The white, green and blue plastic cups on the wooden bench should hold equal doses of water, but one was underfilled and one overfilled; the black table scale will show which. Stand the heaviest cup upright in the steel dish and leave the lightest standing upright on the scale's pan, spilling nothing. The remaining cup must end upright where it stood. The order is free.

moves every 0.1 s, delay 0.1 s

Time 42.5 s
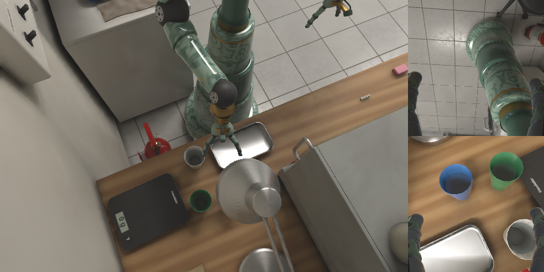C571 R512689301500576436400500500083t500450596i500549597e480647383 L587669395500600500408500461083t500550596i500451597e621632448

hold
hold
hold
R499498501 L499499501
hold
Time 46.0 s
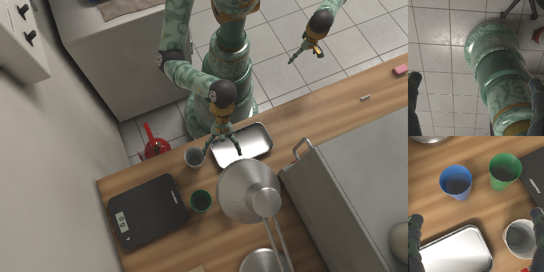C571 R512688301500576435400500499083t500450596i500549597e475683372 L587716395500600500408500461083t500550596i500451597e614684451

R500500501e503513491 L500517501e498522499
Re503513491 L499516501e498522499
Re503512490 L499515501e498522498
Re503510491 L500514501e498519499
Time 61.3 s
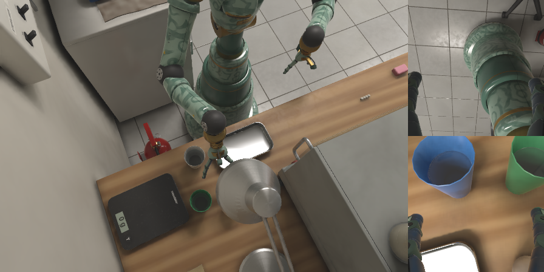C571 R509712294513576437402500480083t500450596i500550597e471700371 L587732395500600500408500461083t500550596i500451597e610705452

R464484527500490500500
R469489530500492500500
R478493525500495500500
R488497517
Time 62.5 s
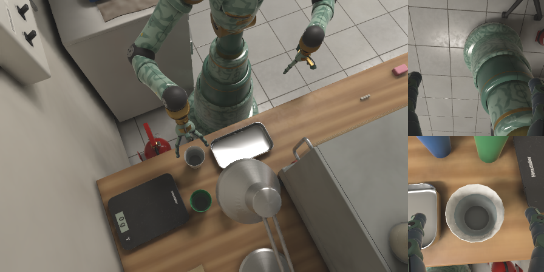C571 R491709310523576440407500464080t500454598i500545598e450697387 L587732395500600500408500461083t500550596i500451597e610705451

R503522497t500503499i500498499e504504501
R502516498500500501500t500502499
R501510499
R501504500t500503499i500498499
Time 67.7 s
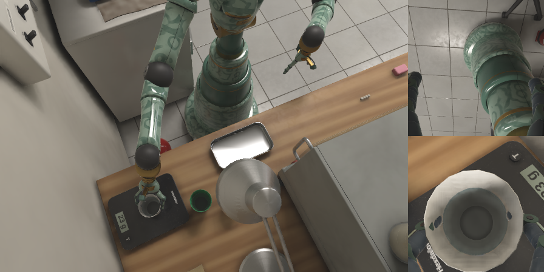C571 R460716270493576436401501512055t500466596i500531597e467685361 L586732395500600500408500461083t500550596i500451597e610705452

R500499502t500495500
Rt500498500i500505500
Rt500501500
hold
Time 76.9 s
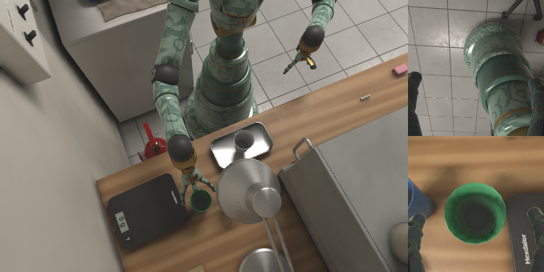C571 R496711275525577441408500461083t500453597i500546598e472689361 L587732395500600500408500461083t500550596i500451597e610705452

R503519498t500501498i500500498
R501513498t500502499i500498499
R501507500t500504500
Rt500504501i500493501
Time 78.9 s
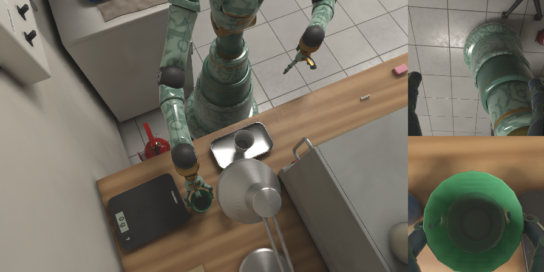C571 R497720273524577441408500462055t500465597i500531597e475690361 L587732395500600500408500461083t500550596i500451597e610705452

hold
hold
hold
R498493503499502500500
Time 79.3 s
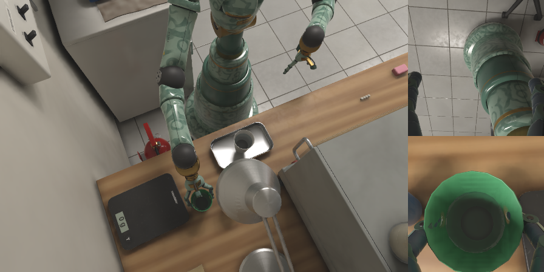C571 R497720273524577441408500462054t500465597i500531597e475690361 L587732395500600500408500461083t500550596i500451597e610705452

R494487505499504500500
R487480507500508499500
R479475508500512499500
R468477505500514500500e482495503
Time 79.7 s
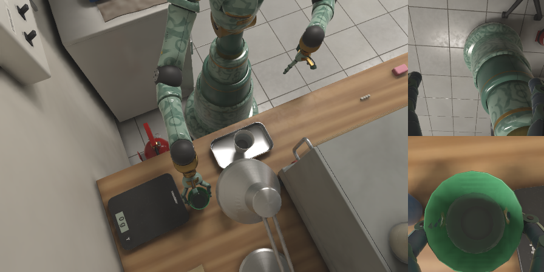C571 R494715275521576439405500468054t500465597i500531597e472691363 L587732395500600500408500461083t500550596i500451597e610705452

R460483501500516500500e483492501
R456490496500516500500
R455495492500515500500
R458500490500514500500 L500500501
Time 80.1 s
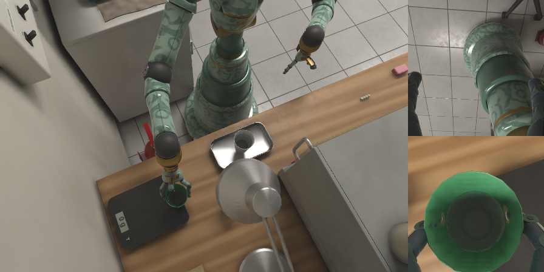C571 R477708275506576436400500491054t500465597i500531597e465688364 L587732395500600500408500461083t500550596i500451597e610706451

R463502490500512500500
R474504493500509500500
R487504497500506501500
R496502500
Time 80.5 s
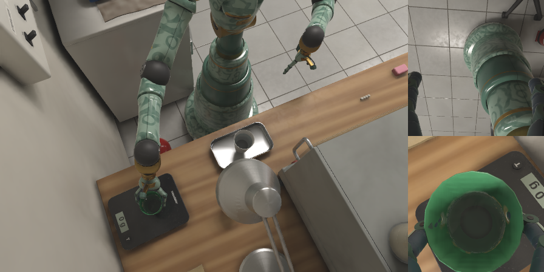C571 R461709270495577436400501509054t500465597i500531597e465684361 L586732395500600500408500461083t500550596i500451597e610706451

hold
hold
hold
hold
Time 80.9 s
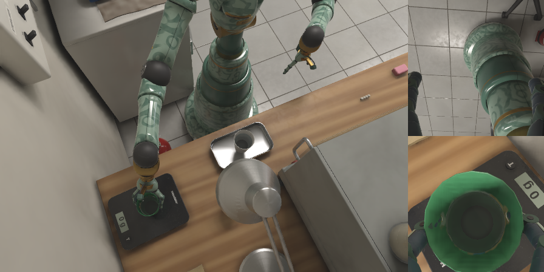C571 R460710270493577436401500511054t500465597i500531597e465683360 L586732395500600500408500461083t500550596i500451597e610706451

R500501502499500499500
R500505502
R501508502
R501509501
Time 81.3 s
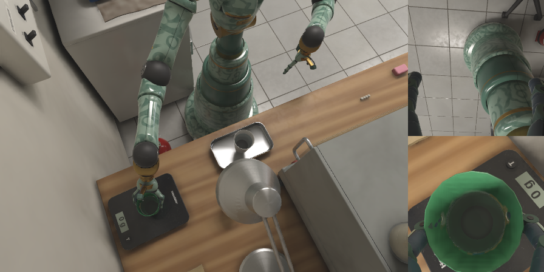C571 R460712270493576436401501511054t500465597i500531597e465684361 L586732395500600500408500461083t500550596i500451597e610706451

R501508501
R501505502t500504500i500495500
R500502502t500501500i500498500
Rt500499500i500501500
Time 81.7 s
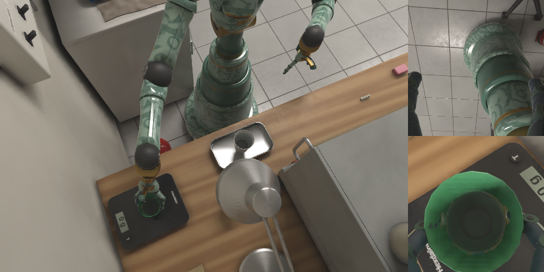C571 R460716270493576435401501511054t500465597i500531597e466685361 L586732395500600500408500461083t500550596i500451597e610706451

Rt500497500i500503500
Rt500495500i500505500
Rt500494500i500508500
Rt500497500i500506500
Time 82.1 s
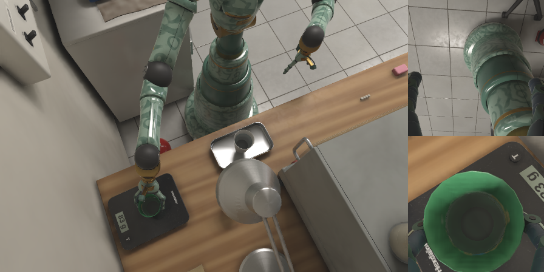C571 R460716270493576435401501511060t500462597i500533597e466685361 L586732395500600500408500461083t500550596i500451597e610706451

hold
Rt500501500
hold
hold
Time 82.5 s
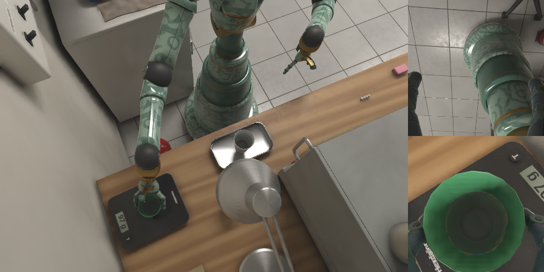C571 R460716270493576435401501511069t500460597i500539597e466685361 L586732395500600500408500461083t500550596i500451597e610706451

hold
Rt500496500i500504500
hold
Rt500497500
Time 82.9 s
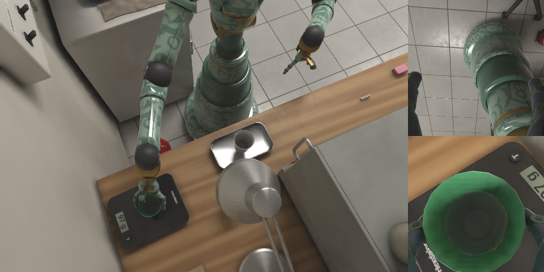C571 R460716270493576436401501511070t500459597i500540597e466685361 L586732395500600500408500461083t500550596i500451597e610706451

hold
R501498503t500498500i500503500
R501495507
R501491512500501501500t500496500i500505500
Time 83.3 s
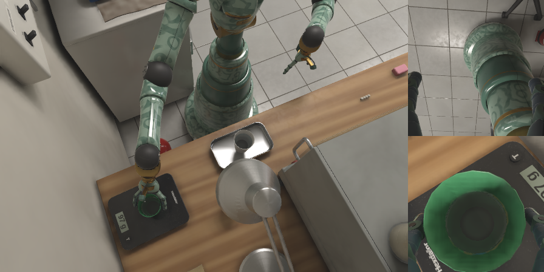C571 R460716270493576436401501511077t500456597i500543597e466685361 L586732395500600500408500461083t500550596i500451597e610706451

R503486523
R504481534500500500500t500497500i500503500
R505475537t500498500e473506524
R506468533
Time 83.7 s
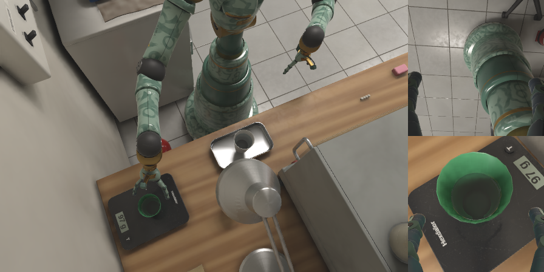C571 R461710279492576436401500512083t500452596i500549597e459690369 L586732395500600500408500461083t500550596i500451597e610706451

R504464525
R502465519
R501474515
R500484512
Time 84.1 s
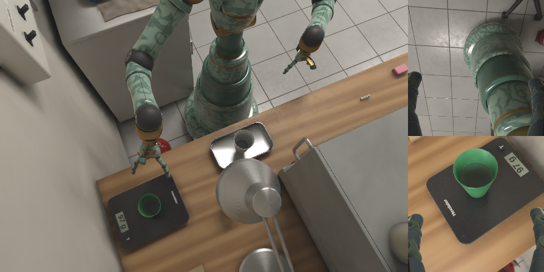C571 R463696290492576436401500512083t500450596i500549597e451688374 L586732395500600500408500461083t500550596i500451597e610706451

R500493507
R500498503
hold
hold
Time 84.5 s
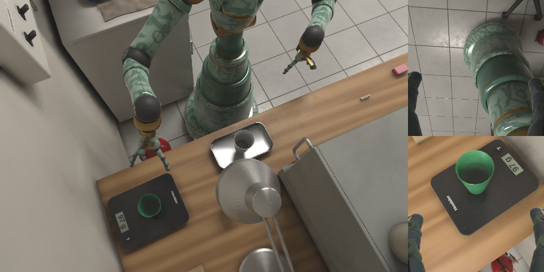C571 R463692293493576436401500512083t500450596i500549597e449687375 L586732395500600500408500461083t500550596i500451597e610706451

hold
hold
hold
hold
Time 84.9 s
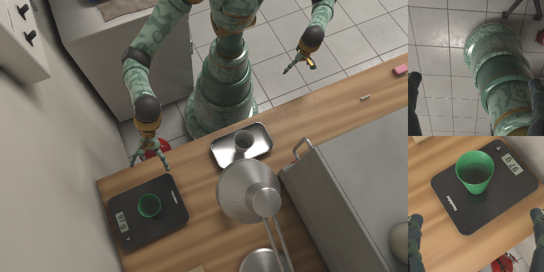C571 R463692293492576436401500512083t500450596i500549597e449687375 L586732395500600500408500461083t500550596i500451597e610706451

hold
hold
hold
hold
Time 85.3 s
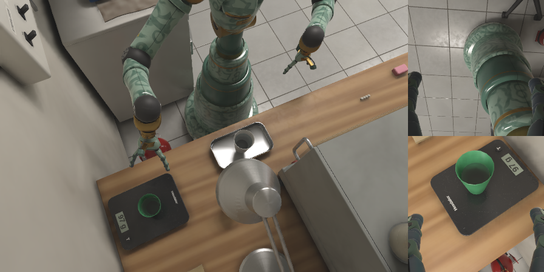C571 R463692293492576436401500512083t500450596i500549597e449687375 L586732395500600500408500461083t500550596i500451597e610706451

hold
hold
hold
hold
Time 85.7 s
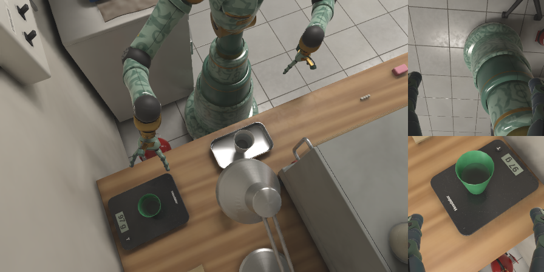C571 R463692293492576436401500512083t500450596i500549597e449687375 L586732395500600500408500461083t500550596i500451597e610706451

done
